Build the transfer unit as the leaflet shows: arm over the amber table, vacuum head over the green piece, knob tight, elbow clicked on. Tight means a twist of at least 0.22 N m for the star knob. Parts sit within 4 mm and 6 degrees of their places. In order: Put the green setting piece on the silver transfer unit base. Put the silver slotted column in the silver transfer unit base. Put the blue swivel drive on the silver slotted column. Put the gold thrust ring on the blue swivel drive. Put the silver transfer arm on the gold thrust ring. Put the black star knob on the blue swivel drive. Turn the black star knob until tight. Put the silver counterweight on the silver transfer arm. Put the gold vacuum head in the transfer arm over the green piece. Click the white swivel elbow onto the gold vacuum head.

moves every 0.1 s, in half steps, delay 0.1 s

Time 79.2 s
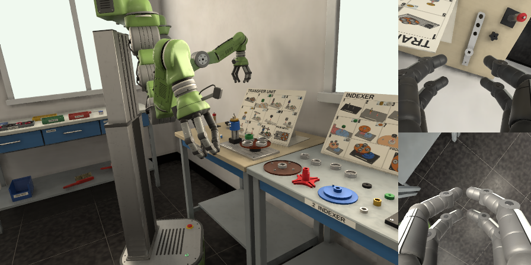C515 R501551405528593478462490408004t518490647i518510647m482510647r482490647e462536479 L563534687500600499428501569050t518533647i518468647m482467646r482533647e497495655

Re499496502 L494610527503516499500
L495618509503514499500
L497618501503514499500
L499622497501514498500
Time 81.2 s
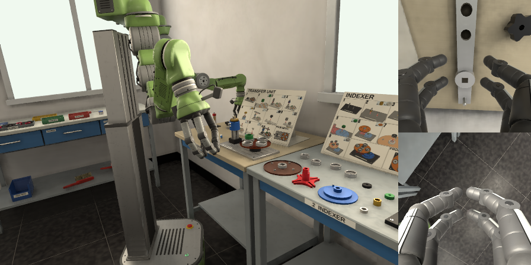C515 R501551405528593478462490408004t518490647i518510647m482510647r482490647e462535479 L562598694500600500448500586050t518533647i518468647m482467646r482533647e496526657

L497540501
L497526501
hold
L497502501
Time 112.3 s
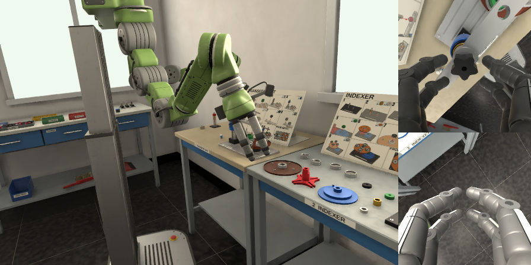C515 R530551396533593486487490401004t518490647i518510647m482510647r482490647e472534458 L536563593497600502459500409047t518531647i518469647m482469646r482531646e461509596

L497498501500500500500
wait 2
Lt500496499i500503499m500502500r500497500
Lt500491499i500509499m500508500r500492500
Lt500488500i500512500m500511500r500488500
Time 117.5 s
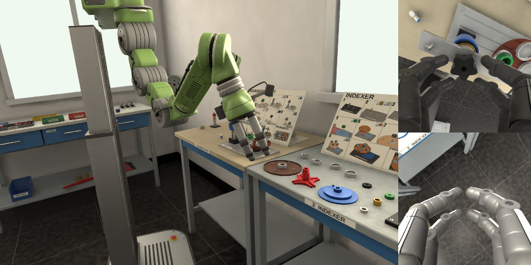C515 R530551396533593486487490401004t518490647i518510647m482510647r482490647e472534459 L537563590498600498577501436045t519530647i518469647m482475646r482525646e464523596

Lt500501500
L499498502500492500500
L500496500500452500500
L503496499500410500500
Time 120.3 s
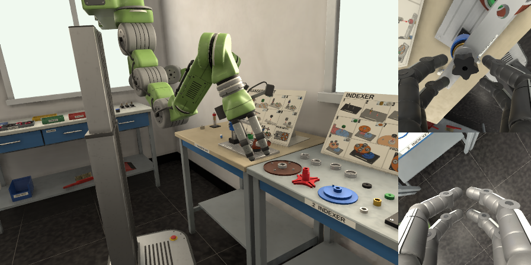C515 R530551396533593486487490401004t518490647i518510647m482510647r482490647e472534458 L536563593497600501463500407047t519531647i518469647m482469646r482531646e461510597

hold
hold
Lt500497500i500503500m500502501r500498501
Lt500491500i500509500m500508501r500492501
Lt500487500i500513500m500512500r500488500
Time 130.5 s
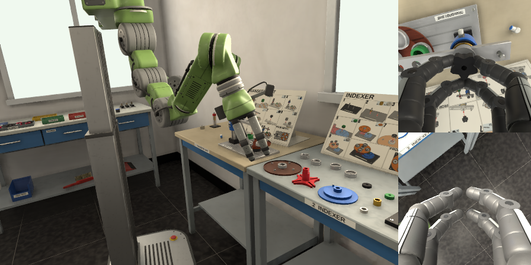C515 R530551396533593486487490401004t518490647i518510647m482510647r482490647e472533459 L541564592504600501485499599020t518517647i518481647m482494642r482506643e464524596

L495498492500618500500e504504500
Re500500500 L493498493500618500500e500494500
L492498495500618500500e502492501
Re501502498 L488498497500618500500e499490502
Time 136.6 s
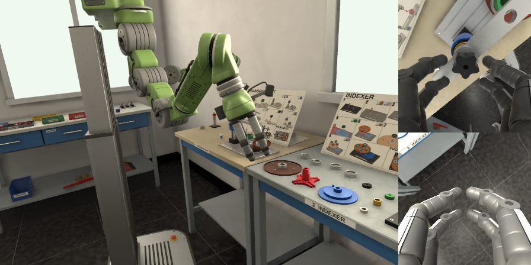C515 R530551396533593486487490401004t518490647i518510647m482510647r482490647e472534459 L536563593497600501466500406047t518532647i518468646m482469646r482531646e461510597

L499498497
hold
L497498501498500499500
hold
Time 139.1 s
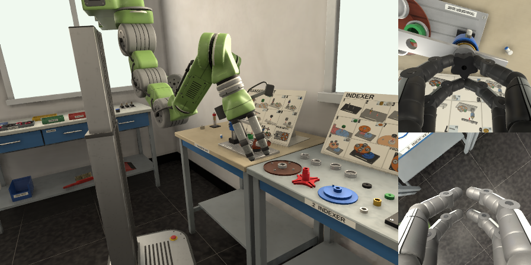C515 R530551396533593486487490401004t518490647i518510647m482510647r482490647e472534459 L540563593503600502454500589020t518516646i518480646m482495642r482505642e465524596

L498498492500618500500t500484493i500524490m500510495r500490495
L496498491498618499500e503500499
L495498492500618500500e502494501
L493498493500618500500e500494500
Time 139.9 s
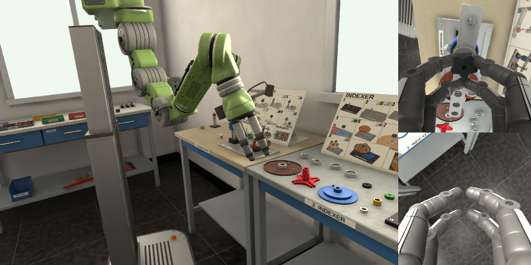C515 R530551396533593486487490401004t518490647i518510647m482510647r482490647e472533459 L540563590502600497589500545020t519516646i518480647m482494642r482506642e465524596

L488498500500620500500
L488498504500620500500
L490498505500610500500
L492498505500572500500
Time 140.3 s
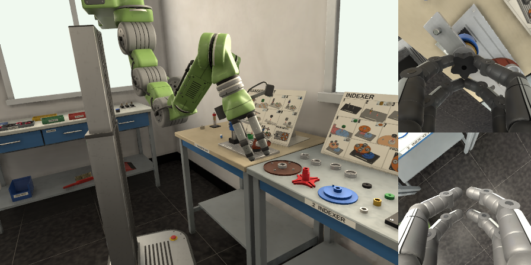C515 R530551396533593486487490401004t518490647i518510647m482510647r482490647e472533459 L537564589499600497593500464020t519516646i518480647m482494642r482506642e465525596

hold
L496498502500506500500
hold
hold
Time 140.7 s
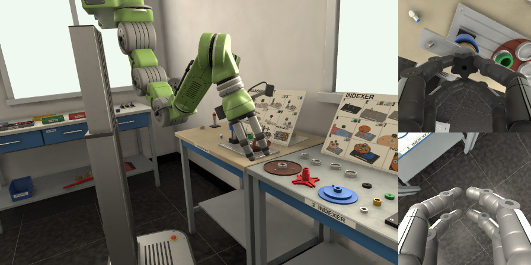C515 R530551396533593486487490401004t518490647i518510647m482510647r482490647e472533459 L537563590498600498577500436020t519516646i518480647m482494642r482506642e465526596

Lt500488496i501518494m500507497r500493497
Lt500496499i500506498m500503499r500497499
Lt500501500i500499500m500499500r500501500
Li500499500m500499500r500501500
Lt500502500i500499500m500498500r500502500
Li500498500m500498500r500502500
Lt500505500i500495500m500492501r500508501
Lt500511499i500490499m500483502r500517502
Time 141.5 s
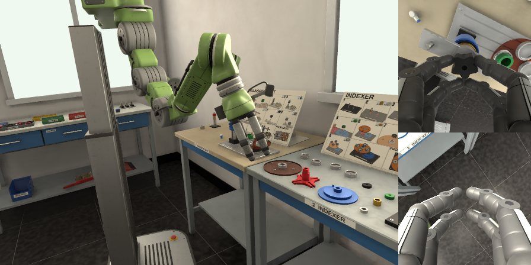C515 R530551396533593486487490401004t518490647i518510647m482510647r482490647e472533459 L537563590498600498577500436027t519520647i518477647m482491643r482509643e465526596

Lt500511500i500490500m500481503r500519503
Lt500507500i500494500m500485502r500515502
Li500499500m500491501r500509501
hold
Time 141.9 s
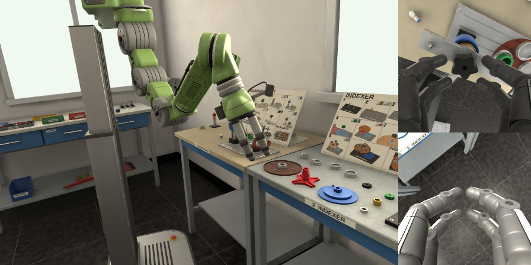C515 R530551396533593486487490401004t518490647i518510647m482510647r482490647e472533459 L537563590498600498577500436047t519531647i518468647m482472646r482528646e465526596

L499500502500492500500
Re501502498 L501498498500452500500e497478501
L504496498500408500500m500499501
L506494499500386500500
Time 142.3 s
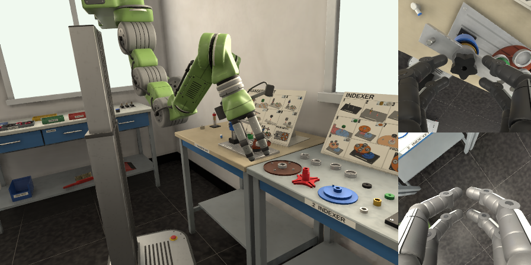C515 R530551396533593486487490401004t518490647i518510647m482510647r482490647e472533459 L537563589498600497589500454047t519531647i518468647m482469646r482531646e465524596

L506496501500380500500
L508496503501380498500
L507498504501380498500
L506498506501380498500
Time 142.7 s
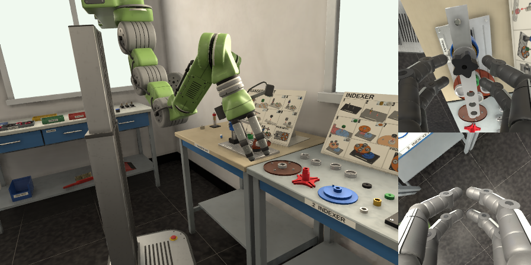C515 R530551396533593486487490401004t518490647i518510647m482510647r482490647e472533459 L539563590501600498589500546047t519531647i518468647m482469647r482531646e464518596

L504498509498380499500
L503498511498380499500
L500498512500382500500
L500498512500382500500
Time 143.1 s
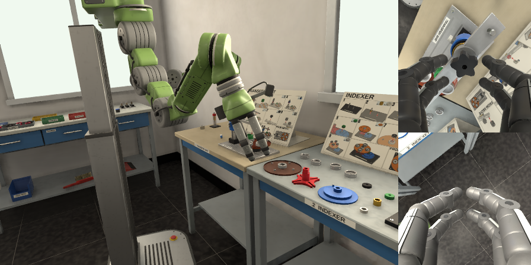C515 R530551396533593486487490401004t518490647i518510647m482510647r482490647e472533459 L541563591503600499534500594047t519531647i518468647m482469647r482531646e463515596

L498500511500380500500
L495500511500380500500
L492498509500382500500
L490498508500380500500e500490500
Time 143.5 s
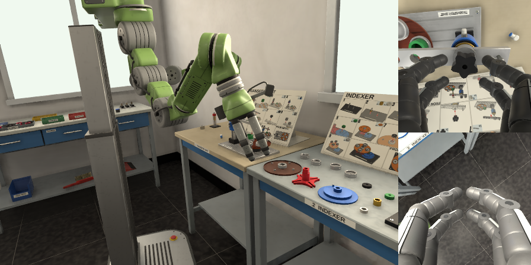C515 R530551396533593486487490401004t518490647i518510647m482510647r482490647e472533459 L541563593503600502452500588047t519531647i518468647m482469647r482531646e462511597

L489498507500380500500e500494500
L490498505500380500500e501498498
Re500500500 L488498504500380500500e501492498
L487500501500380500500e501500498
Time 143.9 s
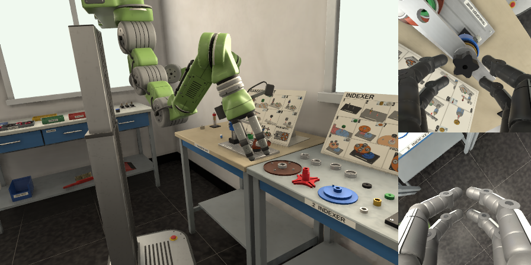C515 R530551396533593486487490401004t518490647i518510647m482510647r482490647e472534459 L539563594500600503401500511047t519531647i518468647m482469647r482531646e462509597

L488500500500380500500e501500498
L489502498500380500500e503502499
L490502496500380500500e501500498
L492502495500380500500e501502498
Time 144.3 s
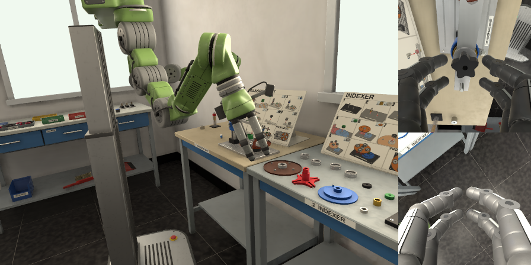C515 R530551396533593486487490401004t518490647i518510647m482510647r482490647e472534459 L537563594497600502426500433047t519531647i518468647m482469647r482531646e461509597

L493502493500388500500e501502498
L493500496500428500500e501502498
L496500500500470500500
hold
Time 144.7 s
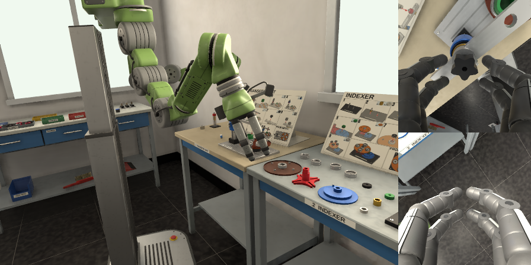C515 R530551396533593486487490401004t518490647i518510647m482510647r482490647e472534459 L536564592497600501470500404047t519531647i518468647m482469647r482531646e461509597

hold
Lt500497500i500503500m500503500r500498501
Lt500491500i500508500m500509500r500493501
Lt500487500i500512500m500513500r500489500
Lt500487500i500512500m500513500r500488500
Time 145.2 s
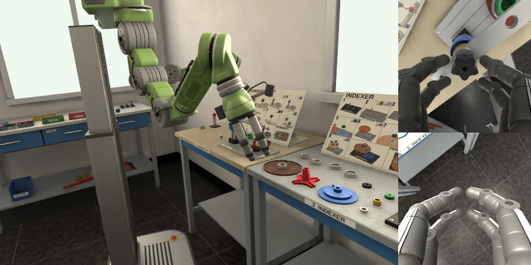C515 R530551396533593486487490401004t518490647i518510647m482510647r482490647e472534459 L536564592497600501471500404032t519523647i518475647m482476647r482525647e461509597

Lt500494500i500511500m500506500r500489500
Lt500500499i500501500m500506500r500495500
L496498502500508500500t500497499i500503499m500502499r500499499
L500500504500542500500t500487496i500514495m500514495r500489495
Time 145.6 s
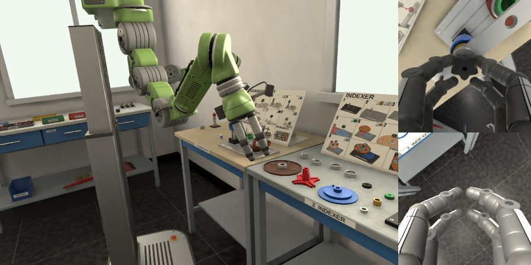C515 R530551396533593486487490401004t518490647i518510647m482510647r482490647e472534459 L536564592497600501471500404024t519520647i518480647m482484647r482516647e461509597

L500500507500582500500t500479491i500526488m500524488r500477489
L502498508500602500500t500476489i500533483m500527485r500473486
L503498507500608500500t499479490i500531485m500516491r500484491
Re501498498 L504498505500608500500t499481492i500528487m500513493r500487493e507528500
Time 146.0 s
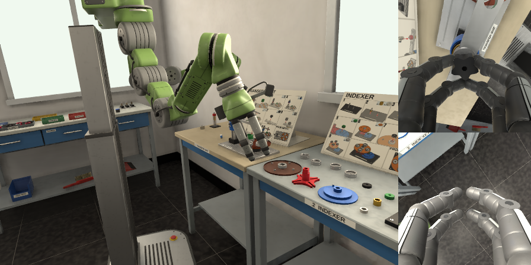C515 R530551396533593486487490401004t518490647i518510647m482510647r482490647e472534459 L537564594497600503424500435020t519516647i518480647m482495642r482506642e462511597

L505498503498608499500t499482492i500527488m500512494r500488494
L505498503498608499500t499483493i500526489m500511495r500489495
L503498502500602500500i500525489
L502498501500568500500t499484493i500525490m500510495r500490495
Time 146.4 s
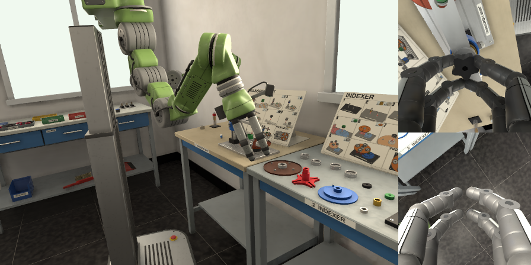C515 R530551396533593486487490401004t518490647i518510647m482510647r482490647e472534459 L538564594500600503400500504020t519517647i518480647m482495642r482506642e463517597

Li500524490
Lm500509495r500491495
Lt499485494r500491496
L496498502500506500500m500509496
L499498502500530500500
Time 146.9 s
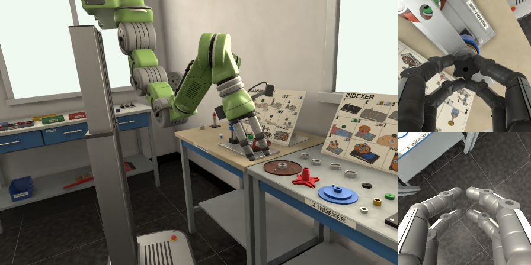C515 R530551396533593486487490401004t518490647i518510647m482510647r482490647e472534459 L539564594501600503403500524021t519517647i518480647m482495642r482506642e463518597

L500498500500556500500
L500498500500568500500
L500498500500566500500
L502498501500544500500t499490496i500517494m500506497r500493497
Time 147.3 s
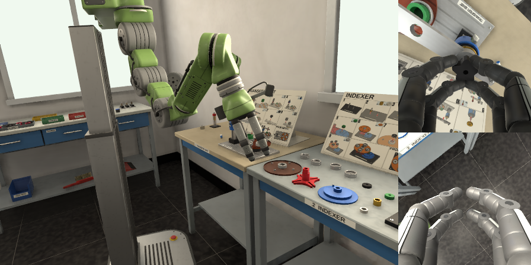C515 R530551396533593486487490401004t518490647i518510647m482510647r482490647e472534459 L539564593501600503415500553013t519512645i518484646m482495643r482507643e463519596

L499498502t499496499i500509497m500503499r500496499
Lt498499500i500509498m500501500
Li500509497r500496499
Lt499500500i500506498m500501500r500497499
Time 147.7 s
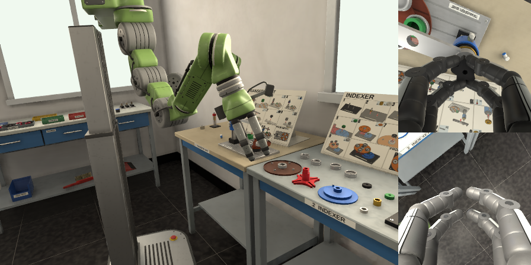C515 R530551396533593486487490401004t518490647i518510647m482510647r482490647e472534459 L540564593502600503426499568004t520507644i518487645m482496643r482509644e464520596

Li500502499m500500499r500499500
Lt500501500i500499500m500499500r500500499
Li500499500m500498500r500501500
Lt500503500i500498500m500497500r500502500
Lt499504500i500498500m500496500r500502500
Lt499510501i500493500m500489501r500506500
Lt499520503i500485501m500477503r500513501
Lt497530504i500476501m500466504r500518502
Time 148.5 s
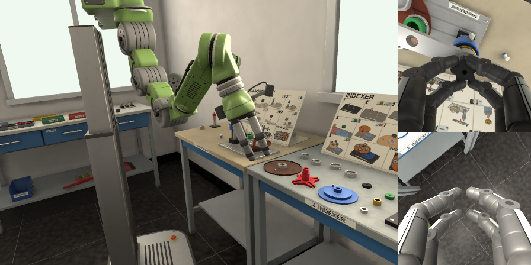C515 R530551396533593486487490401004t518490647i518510647m482510647r482490647e472534459 L539564593502600503427499568009t521509642i518484645m482494642r482514644e464520596

Lt497531503i500476501m500464504
Lt498511501i500484500m500470502
Lt500498501i500492500m500489501r500504501
Lt500493501i500505501m500506501
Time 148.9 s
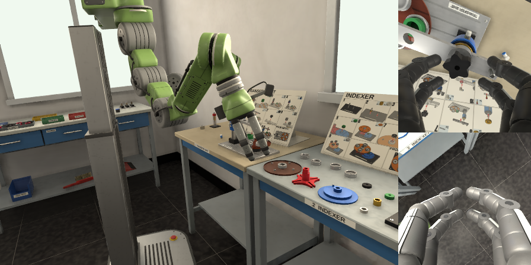C515 R530551396533593486487490401004t518490647i518510647m482510647r482490647e472534459 L540564594502600503427499568064t518538646i518458646m482457646r482530646e464520596

L497498501i500511500m500512500
Lt500498500i500510500m500510500
hold
hold
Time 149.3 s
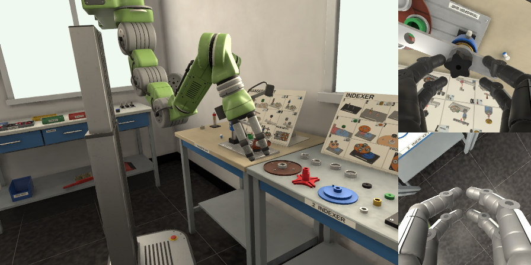C515 R530551396533593486487490401004t518490647i518510647m482510647r482490647e472534459 L540564593502600503427499568049t518532647i518467646m482467646r482531647e464520596

L499492502
L499488502
L496484502e503498499
L496486502e501498498
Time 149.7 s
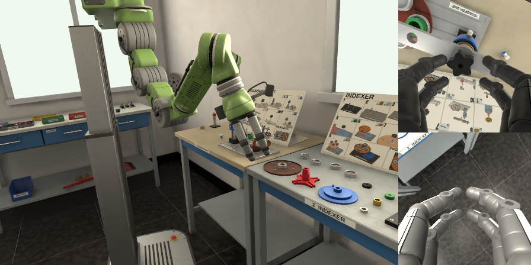C515 R530551396533593486487490401004t518490647i518510647m482510647r482490647e472534459 L540562593502600503427499568048t518532647i518468646m482468646r482531647e464520596

L497488501e501498498
hold
hold
hold
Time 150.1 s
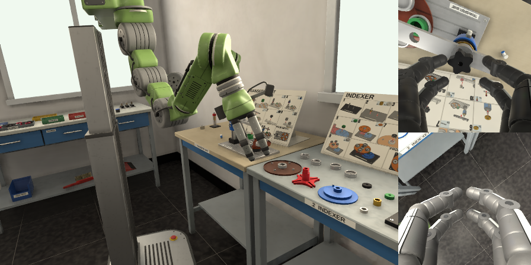C515 R530551396533593486487490401004t518490647i518510647m482510647r482490647e472534459 L540561593502600503427500568048t518532647i518468646m482468646r482531647e464519596

hold
hold
hold
hold
L504500493498526499500
